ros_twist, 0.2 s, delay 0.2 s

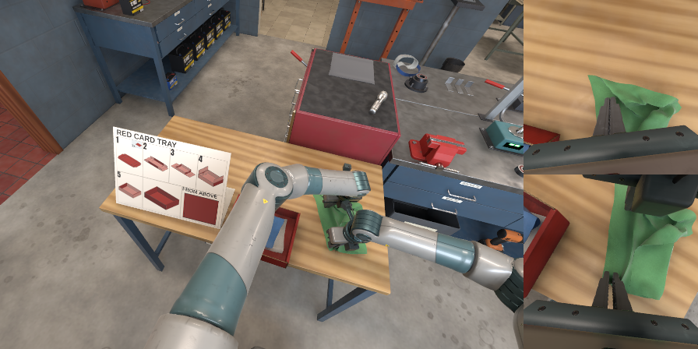R 606 -39 815, 18 7 -98, 37 -93 0, 9. L 769 4 820, 28 11 -95, 36 -93 0, 1. Base. Camera 167 178 1650, 62 12 -78, 29 -95 8

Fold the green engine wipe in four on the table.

right_twist: {linear: {x: 0.000, y: 0.000, z: 0.000}, angular: {x: 0.00, y: 0.00, z: 0.00}}
right_gripper: {position: 0.005}
left_twist: {linear: {x: 0.090, y: 0.020, z: 0.003}, angular: {x: 0.00, y: 0.00, z: 0.00}}
left_gripper: {position: 0.005}
cmd_vel: {linear: {x: 0.000, y: 0.000}, angular: {z: 0.00}}
